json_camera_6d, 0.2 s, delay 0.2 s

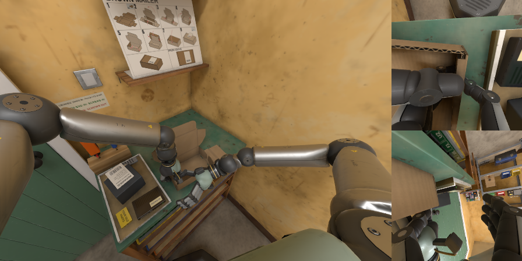R -67 247 544, -88 47 0, 30 55 -78, 101, tips 0 -61 145, 23 58 147, 0 58 147, -23 57 147. L -118 237 650, -4 71 70, -84 36 -41, 6, tips 0 12 145, 23 -11 146, 0 -11 146, -23 -11 145. Base. Head -16 41. Camera 1467, 0 -75 -66
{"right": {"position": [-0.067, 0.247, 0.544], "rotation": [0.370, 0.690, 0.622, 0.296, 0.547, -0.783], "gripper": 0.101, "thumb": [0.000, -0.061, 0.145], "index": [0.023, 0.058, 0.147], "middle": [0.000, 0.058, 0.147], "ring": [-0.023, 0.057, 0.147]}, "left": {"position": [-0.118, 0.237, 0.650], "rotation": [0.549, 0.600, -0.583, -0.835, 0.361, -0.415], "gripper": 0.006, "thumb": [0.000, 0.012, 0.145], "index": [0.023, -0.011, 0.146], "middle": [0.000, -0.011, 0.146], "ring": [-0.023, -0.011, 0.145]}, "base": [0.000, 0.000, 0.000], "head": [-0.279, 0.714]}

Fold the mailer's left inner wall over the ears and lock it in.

{"right": {"position": [-0.062, 0.230, 0.530], "rotation": [0.442, 0.726, 0.526, 0.274, 0.449, -0.850], "gripper": 0.093, "thumb": [0.000, -0.054, 0.146], "index": [0.023, 0.058, 0.147], "middle": [0.000, 0.057, 0.147], "ring": [-0.023, 0.055, 0.147]}, "left": {"position": [-0.118, 0.232, 0.650], "rotation": [0.539, 0.607, -0.585, -0.842, 0.356, -0.407], "gripper": 0.000, "thumb": [0.000, -0.012, 0.130], "index": [0.023, 0.001, 0.140], "middle": [0.000, 0.002, 0.140], "ring": [-0.023, 0.001, 0.141]}, "base": [0.000, 0.000, 0.000], "head": [-0.279, 0.715]}
